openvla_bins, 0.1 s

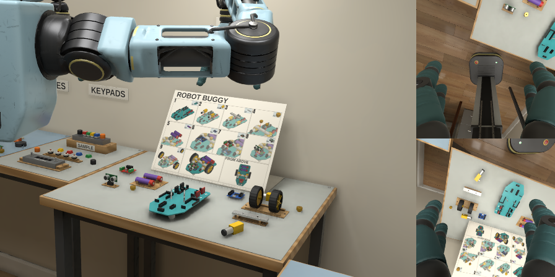R 49 -136 1113, -4 97 25, -99 -7 10, 112, tips 19 -66 131, 19 66 131, -19 66 131, -19 -66 131. L -401 -175 1278, -5 97 25, 99 7 -10, 112, tips 19 66 131, 19 -66 131, -19 -66 131, -19 66 131. Base. Camera 534, 4 -97 -25

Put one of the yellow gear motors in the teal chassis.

128 128 127 128 128 128 255 128 128 128 128 128 128 128 128 128 128 128 128 128 128 127 128 128 128 255 128 128 128 128 128 128 128 128 128 128 128 128 135 126 125
